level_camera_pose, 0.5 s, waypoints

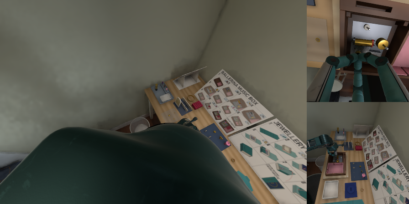R 204 773 179, 0 100 -1, 5 -1 -100, 0, tips 0 -8 151, 7 4 151, -6 4 151. Base. Camera 1607, 0 88 48, 100 0 0
R551693295500600499505499400000t500500500i500500500m500500500 B500500500

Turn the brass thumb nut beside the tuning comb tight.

R551693295500600500564500423004t500498501i502501501m497502502
